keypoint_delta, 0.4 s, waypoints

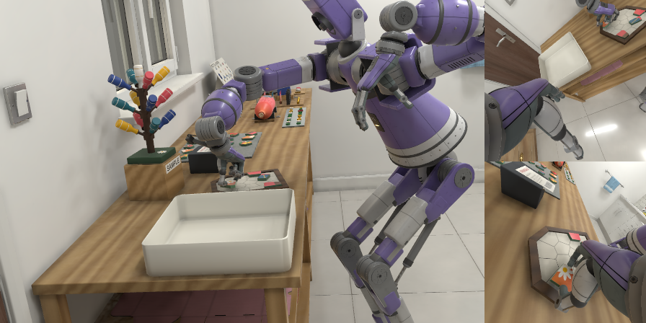R -92 530 1624, -5 100 -8, 56 9 82, 26, tips 16 19 107, 16 76 107, 6 45 62, -10 43 56. L 309 275 1260, 31 94 -11, 95 -30 9, 96, tips 15 12 123, 21 -106 124, 4 -106 125, -12 -107 122. Base. Camera 560, -3 27 96, 99 11 0

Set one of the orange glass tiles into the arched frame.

R501509500508502512491499487t500510497i501490497m500500500r500499500 L501500500499501500499499499 B500500500
